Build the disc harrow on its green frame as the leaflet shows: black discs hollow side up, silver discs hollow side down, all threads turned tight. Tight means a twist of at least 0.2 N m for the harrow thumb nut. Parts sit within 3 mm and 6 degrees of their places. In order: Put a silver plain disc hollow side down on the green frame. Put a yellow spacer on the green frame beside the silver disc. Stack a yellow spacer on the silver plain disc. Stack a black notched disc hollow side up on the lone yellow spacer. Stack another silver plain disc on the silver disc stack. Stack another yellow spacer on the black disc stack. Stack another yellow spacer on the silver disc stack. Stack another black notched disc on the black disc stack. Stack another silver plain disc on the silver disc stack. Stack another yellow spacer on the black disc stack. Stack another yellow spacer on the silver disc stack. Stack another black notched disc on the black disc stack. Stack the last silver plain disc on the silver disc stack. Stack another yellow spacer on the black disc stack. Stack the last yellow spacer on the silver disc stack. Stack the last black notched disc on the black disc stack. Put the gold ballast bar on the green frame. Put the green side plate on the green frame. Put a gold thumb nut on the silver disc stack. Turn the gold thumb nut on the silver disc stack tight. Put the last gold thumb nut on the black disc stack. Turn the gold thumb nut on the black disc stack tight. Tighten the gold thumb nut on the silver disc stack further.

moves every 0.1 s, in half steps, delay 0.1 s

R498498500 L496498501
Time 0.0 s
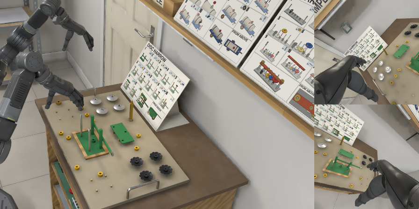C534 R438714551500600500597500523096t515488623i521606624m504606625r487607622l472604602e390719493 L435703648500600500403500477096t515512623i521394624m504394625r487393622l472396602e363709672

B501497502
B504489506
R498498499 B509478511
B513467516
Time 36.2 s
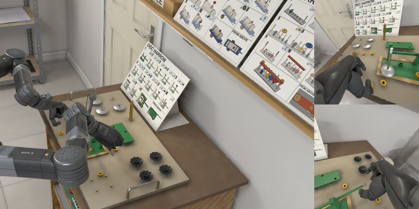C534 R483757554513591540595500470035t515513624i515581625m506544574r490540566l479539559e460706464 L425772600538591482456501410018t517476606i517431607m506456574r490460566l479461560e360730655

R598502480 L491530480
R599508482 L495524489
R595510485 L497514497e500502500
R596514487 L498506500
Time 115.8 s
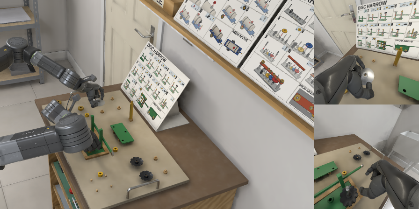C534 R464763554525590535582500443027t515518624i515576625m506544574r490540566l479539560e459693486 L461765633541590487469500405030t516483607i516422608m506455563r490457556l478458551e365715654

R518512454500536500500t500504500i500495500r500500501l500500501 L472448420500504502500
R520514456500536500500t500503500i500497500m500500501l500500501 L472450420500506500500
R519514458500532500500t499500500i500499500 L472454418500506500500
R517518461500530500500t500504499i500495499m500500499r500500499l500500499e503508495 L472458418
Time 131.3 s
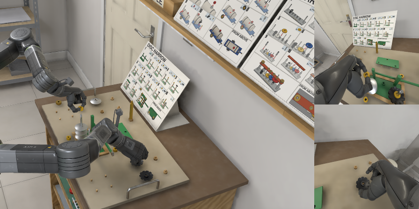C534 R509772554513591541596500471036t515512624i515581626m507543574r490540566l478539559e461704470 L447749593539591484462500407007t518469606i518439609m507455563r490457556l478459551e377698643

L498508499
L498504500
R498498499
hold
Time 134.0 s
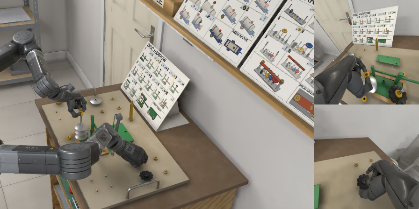C534 R509778555513591540596500471035t515513624i515581626m507543574r490540566l478539559e462707471 L447755593539591484462500407007t518469606i518439609m507455563r490457556l478459551e379702643

Rt500504500i500495500 L498530500
Rt500504500i500494500 L498538500e506514499
Ri500494500 L498538500e506514499
Rt500504500i500494500 L498534500
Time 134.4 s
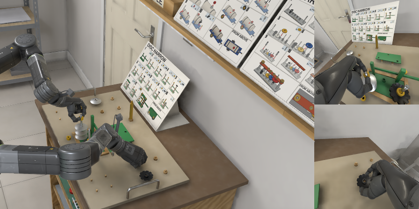C534 R509779555513591540596499471025t515518624i515574626m507543574r490540566l478539559e462707471 L447762593539591484462500407007t518469606i518439609m507455563r490457556l478459551e380705643

Rt500504500i500498499 L498526500
Rt500504500 L498514500t500497499i501506497
Rt500504500 L496506501t500499500i500502499
Rt500502500i500496500 Lt500501500i500499500
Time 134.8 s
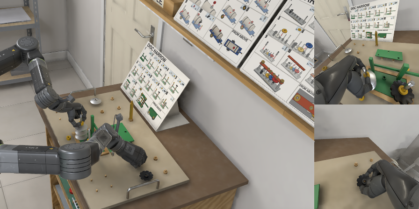C534 R509779555513591540596499471021t515522624i515573625m507543574r490540566l478539559e462707471 L447768593539591484462500407007t518469606i518439609m507455563r490457556l478459551e381708643

Rt500506499i500491499m500500499r500500498l501500499 L498498500t500502500
Rt500510498i501487498m500500497r500500497l501500497 Li500498500
Ri502486497 Lt500503500i500498500
Rm500500497r500500497l501500497 Lt499506499i499493499m500501502r500501501l500501501
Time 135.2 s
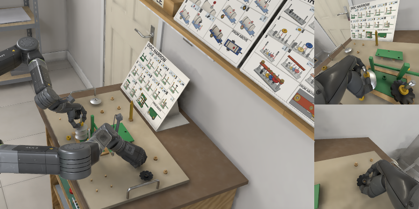C534 R509779555513590541596499471020t515523625i515573626m507543572r490540564l479539558e462707471 L447768593539591484462500407009t518470607i518438609m507455563r490457556l478459551e381708643

Rt500509498i501488498m500500497r500500497 Lt499504500i499495499m500501506r500501502
Rt500505499i500492499m500500497l500500498 Lt499501500r500502506l501502505
Rt500504499i500493499m500500497r500500497l500500498 Lm500500506r500501504l501501504
Rt500505499r500501498l500501498 Lm500500506r500501506
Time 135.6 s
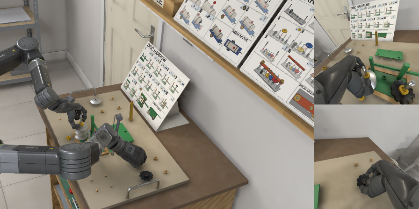C534 R509779555513590541596499471020t515523625i515573626m507543569r490540561l479539555e462707471 L447768593539591484462500407016t517475606i517432608m507456566r490458557l478460552e381708643

Rt500506498i501491498m500501498 Lr500501505l500500502
Rt500507498i501490498m500501498r500501499l500501499 L498496500m500500503r500502503
Rt500505499i501492498r500501498l500501499 Lr500500502l500500502
Rt500507499i501491498 Lr500500501
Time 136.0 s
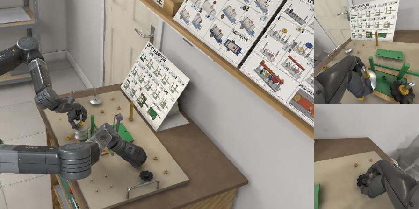C534 R509779555513590540596499471021t515523624i515573626m507544566r490541559l479541553e462707471 L447768593539591484462500407015t517474607i517432608m507456573r490460565l478461557e381708643

Rt500508499i501490498m500500499r499501499 Ll501500502
Rt500509498i501488498m500500498r499501499l500500499
Rt501511498i502487497 L498496499
R496490499r500501499 L498490499l500500501
R496480499r500501499l500501499 L496482501
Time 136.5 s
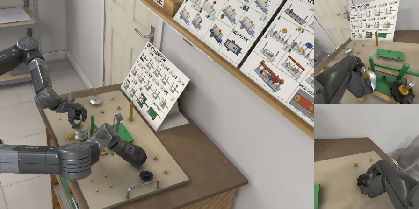C534 R509779555513591540596499471021t515523624i515573626m507544563r490542557l478541552e462707471 L447768593539591484462500407015t517474607i517432608m507456574r490460566l479461559e381708643

R496470501m500501500 L488474511
R492464502t500509498i501488498 L481472523500504498500
R477452506t500506499i500492499 L479476546500514498500
R458442512t500505499i500494499m500499501r500500501l501499501e492464502 L484484570500526500500t500503500i500498500e405494556
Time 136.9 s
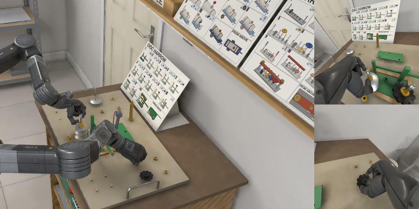C534 R509775555513590541596500471021t516523625i516572625m507545563r490543556l478542551e461704470 L446764594539591484462500408015t517474607i517432608m507456574r490460566l479461559e377706646

R438436517t500505499m500499502r500499502l501499502 L490490577500534500500t499508500i499492499e396500553
R425436521i501494499m500499503l501499502 L495494573500536500500t498512503i498488503e399508543
R417436523t500507499i501492499m500500502 L500500568500536500500
R415440523t500508498i501491498m499500500 L505502561500536500500
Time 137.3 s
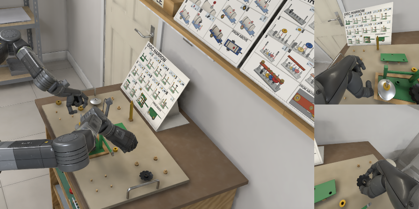C534 R496761558513590541596499470021t515522624i515571625m507544565r490542558l479541553e459696470 L443761610534591475441500419026t516481607i516424608m507456574r490460566l479461559e356706657

R413444522t500510498i501490498m500501498r500501499l500500499 L506506558500536500500
R413446523t501511498i501489498r500501498 L506504558500536500500
R417452523t501512497i501488497m500500498 L506506556500536500500
R419458522m500500499l500501499 L507506554500538500500
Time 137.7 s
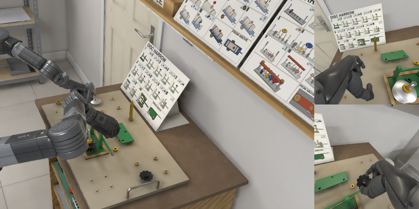C534 R478749563514590541596499470022t515521624i515571626m507545564r490543557l478541552e457688475 L444763623526591467422499438034t515486609i515419611m507456574r490460566l479461559e343709660

R428468518m500500499 L507506554502536500500
R440480515 L509506553501536498500e496502501
R453494511t500511498i501490498e491482529 L510508555501536498500
R467506506t500507499i501494499 L511508555502536500500
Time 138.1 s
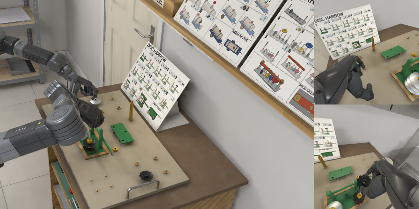C534 R464742567513590541596499470022t515521624i515571625m506545563r490543556l478542551e454682483 L446764634517591461409499458034t515486609i515419611m507456574r490460566l479461559e339710661

R482510502t500506499i500495499m500500502r500500501l501499501 L511512555500538500500
R494512499i501495499m500499503r500499502l501499502 L511514555500538500500
R499508496 L511516555502534500500
R499502496 L511518553502532500500
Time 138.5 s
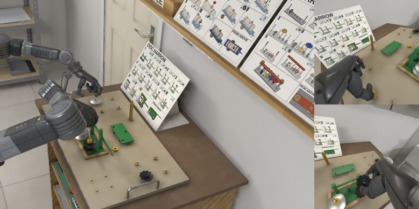C534 R458744569513590540596499470022t515521624i515571625m507545564r490543557l478541552e454681486 L448767646506590458401500484034t515486609i515419611m507456574r490460566l479461559e344716661

L510520549502528500500
L509522543500524498500
L506526532500516498500
L503526520502508500500
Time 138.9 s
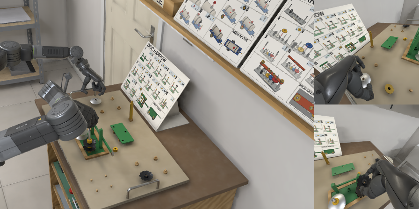C534 R458745569513591540596499471021t515521624i515571625m507544566r490542559l479541553e454681486 L451772659496590457400500509034t515486609i515419611m507456574r490460566l479461559e356723658

L502520510
L500512502
L500506498
L499502496
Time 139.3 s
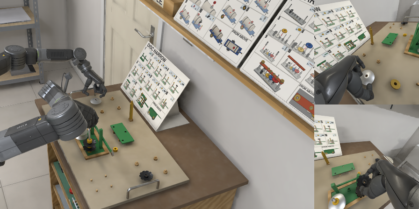C534 R458745569513591540596499471021t515521624i515571625m507544566r490542559l479541553e454681486 L451777662495591458401500512034t515486609i515419611m507456574r490460566l479461559e360726656

R500500498 L499500496
hold
hold
hold
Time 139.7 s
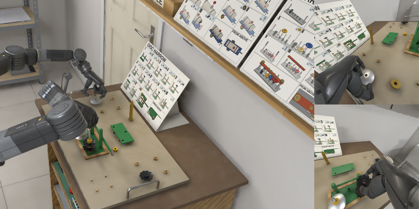C534 R458745569513591540596499471021t515521624i515571625m507544566r490542559l479541553e454682486 L451778662495591458401500512034t515486609i515419611m507456574r490460566l479461559e360726656

hold
hold
R499498496
R501498494 L499496496
hold
L499496496
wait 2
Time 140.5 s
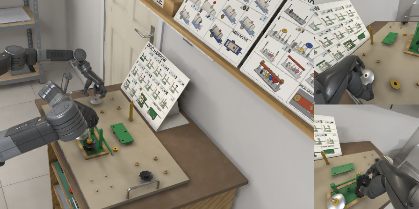C534 R458745569513591540596499471021t515521624i515571625m507544566r490542559l479541553e454682486 L451778662495591458401500512034t515486609i515419611m507456574r490460566l479461559e360726656

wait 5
R500504500 L503498497
R502510500 L507500496
R502512500 L507506494
R500510498 L505510497
R497510497 L503516497
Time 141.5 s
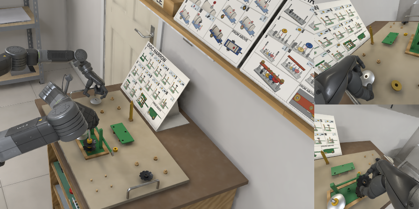C534 R459747569513591540596499471021t515521624i515571625m507544566r490542559l479541553e454683487 L452779662495591458401500512034t515486609i515419611m507456574r490460566l479461559e361727655

R497512497 L501520498
R500516498 L501518498
R500522498 L500512498t501498498i501503497
R500532498 L499504496t501496497i501505497
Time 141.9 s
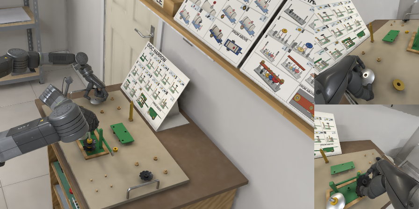C534 R459750569513591540596499471021t515521624i515571625m507544566r490542559l479541553e455684488 L453783662495591458401500512034t515486609i515419611m507456574r490460566l479461559e363729654

R499538496 Lt501495497
R499538496 Li500504499
R500536498 Lt499500500i500501499
R500528498 Lt499498500i500504499m500500498r500500498l500500499
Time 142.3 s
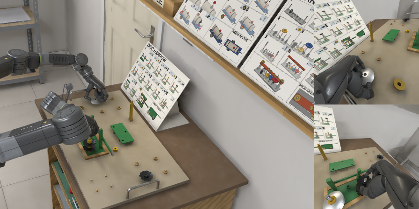C534 R459757569513591540596499471021t515521624i515571625m507544566r490542559l479541553e457689490 L453784662495591458401500512029t516483607i516422608m507456574r490460566l479461559e363730654

R500516498i500495499m500500501r500500501l501500501 Lt500495500i501507498m500500497r500500497l501500497
R500506498t501502500i500498500m500500503r500500502 Lm500500497
Rt501497500i500504500m500500506r500500503l501499504 Lt500493498i501507498m500500497r500500497l501499497
Rt500493500i500509500m500500506r500500504l500499503 Lm500500497r500500497
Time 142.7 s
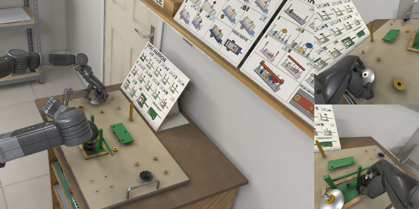C534 R459762569513591540596499471021t515521624i515571625m507544566r490542559l479541554e458691491 L453784662495591458401500512030t516484608i516423608m507456572r490460564l479461558e363730654

Rt500492500m500500505r500501503l499500503 Lm500500497l500500498
R499498496r500500502l500500502 Lt500493498m500500497r500500497l500500498
Rr500500502l500500502
Lm500500497r500499497l500499498
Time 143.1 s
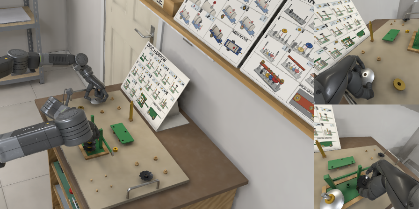C534 R459763569513591540596499471032t515515624i515579626m507544573r490542563l478540557e458691491 L453784662495591458401500512029t516483608i516422608m507456568r490460561l479460555e363730654

Rr500499501l500499501
Lm500500497l500499498
R500496498r500499501 Lm500499498r500499499
Rr500499501
hold
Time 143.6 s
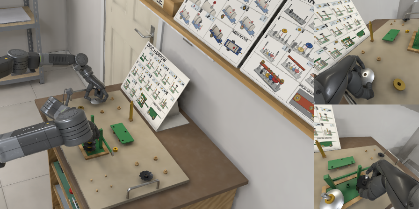C534 R459762569513591540596499471034t515513624i515580625m507544574r490541565l478539559e458691491 L453784662495591458401500512029t516483608i516422608m507456563r490459557l478459552e363730654

Lr499499499
hold
R499496496 L500496498
R499490496 L500488498
R499482496 L499478496
R498474492 L497470497
R499466486e493476481 L498464492500496500500e492476508
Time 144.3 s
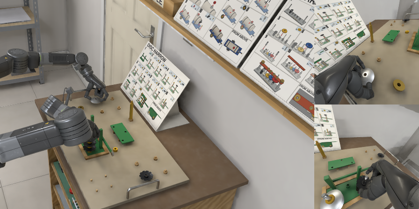C534 R459761569513591540596499471034t515513624i515580625m507544574r490540566l478539559e457690490 L453783662495591458401500512030t516483608i516422608m507455563r490458556l478459551e363729654

R507452471 L498456474500486500500
R518442456 L495450454500476500500
R536442444 L491448438500470500500
R551452438 L491454430500466500500
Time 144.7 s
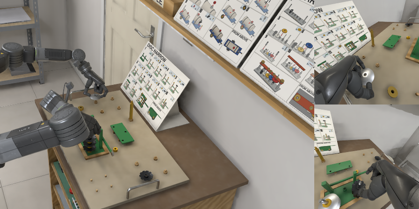C534 R461751564513590541596499470034t515513624i515580625m507544574r490540566l478539559e456685482 L453774657499591458400500503030t516483608i516422608m507455563r490458556l478459551e355722658

R565466439 L493460430500464500500
R574480443 L494462434500464500500
R575490446e491518430 L493466438498464500500e482444500
R576496448e489520439 L491468438498462500500e490446492
